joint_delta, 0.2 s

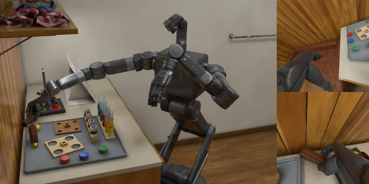R joints 77 51 -81 34 59 -46 77, 629 -650 841, 33 10 -94, 29 -96 0, 25, tips 15 28 124, 24 67 125, 7 67 125, -10 40 60, -21 40 54. L joints 93 34 -52 105 63 -110 56, 499 148 1135, -1 0 -100, -100 0 1, 96, tips 15 12 123, 21 -106 124, 4 -106 125, -13 -107 122, -28 -104 102. Torso joints 264. Base. Camera 1539 786 1665, -75 -54 -38, -59 81 1

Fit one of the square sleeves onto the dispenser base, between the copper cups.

R508505501508498491498485t502522493i499490497m499487495r500500498l500500499 B500500500
